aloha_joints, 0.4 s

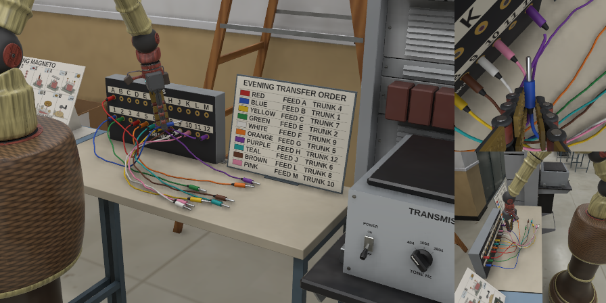R joints -14 33 31 83 -18 30 64, 659 106 152, 10 -12 -99, -57 -82 5, 12. Torso joints 424. Base. Camera -638 -1324 803, 70 62 -36, 66 -75 -1
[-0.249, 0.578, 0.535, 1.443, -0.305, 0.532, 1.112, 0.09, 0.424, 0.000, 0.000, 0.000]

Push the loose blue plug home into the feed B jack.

[-0.242, 0.578, 0.526, 1.448, -0.240, 0.533, 1.041, 0.00, 0.425, 0.000, 0.000, 0.001]
